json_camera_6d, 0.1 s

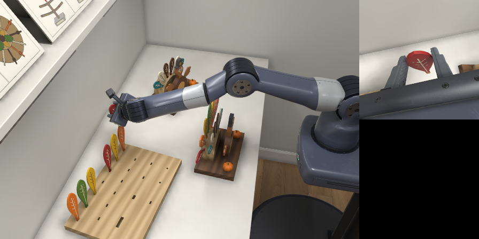R -246 -36 1385, -51 -3 86, 37 -91 19, 43. Base. Camera 1096, 0 -74 -68
{"arm": {"position": [-0.246, -0.036, 1.385], "rotation": [-0.778, -0.414, -0.473, 0.368, -0.910, 0.191], "gripper": 0.043}, "base": [0.000, 0.000, 0.000]}

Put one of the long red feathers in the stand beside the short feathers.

{"arm": {"position": [-0.226, -0.064, 1.431], "rotation": [-0.817, -0.324, -0.476, 0.349, -0.936, 0.039], "gripper": 0.031}, "base": [0.000, 0.000, 0.000]}
